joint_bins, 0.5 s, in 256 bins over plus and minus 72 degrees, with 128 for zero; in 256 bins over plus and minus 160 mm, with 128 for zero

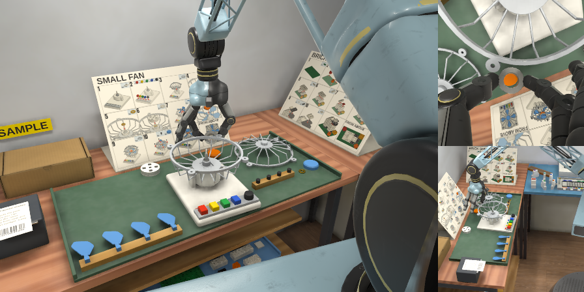R joints 6 54 6 79 -10 48 -66, 850 -49 114, -1 -5 -100, 33 94 -5, 35, tips 0 -30 176, 30 97 175, 0 28 178, -30 104 173. Torso joints 571. Camera -49 235 566, 84 -29 -46, -32 -95 1

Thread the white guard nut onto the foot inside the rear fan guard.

126 121 139 126 123 151 102 35 128 128 128 128 128 128 128 128 128 128 127 128 128
